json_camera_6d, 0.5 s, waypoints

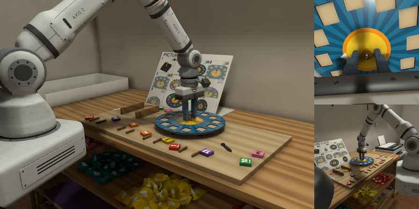R 126 45 1086, 4 96 27, -77 20 -60, 32. Base. Camera 1201, -3 -96 -27
{"arm": {"position": [0.126, 0.045, 1.086], "rotation": [0.634, 0.189, -0.750, -0.772, 0.199, -0.603], "gripper": 0.032}, "base": [0.000, 0.000, 0.000]}

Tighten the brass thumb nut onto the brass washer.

{"arm": {"position": [0.126, 0.046, 1.086], "rotation": [0.955, -0.115, 0.272, 0.293, 0.251, -0.923], "gripper": 0.032}, "base": [0.000, 0.000, 0.000]}
